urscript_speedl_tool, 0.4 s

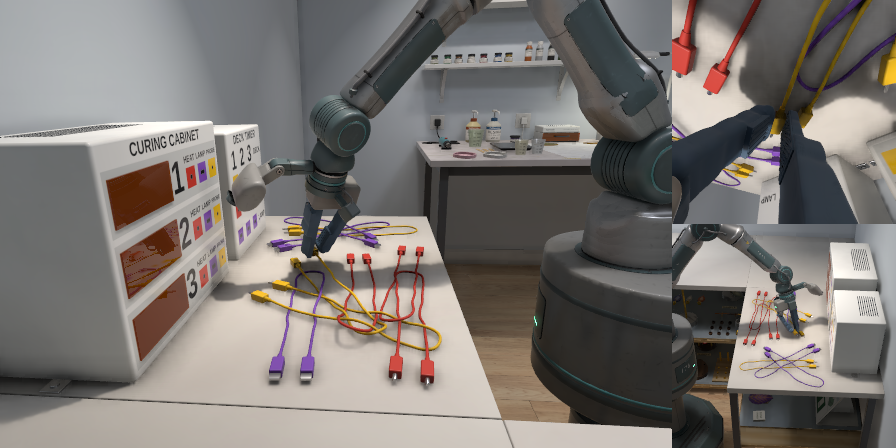R -55 278 750, -24 92 30, -91 -11 -40, 12. Base. Camera 314, -1 30 96, 100 3 0

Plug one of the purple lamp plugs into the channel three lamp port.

speedl(in_tool([-0.002, 0.002, -0.006, 0.00, 0.00, 0.00]), a=5)
rq_move(255)
set_base([0.000, 0.000, 0.000])
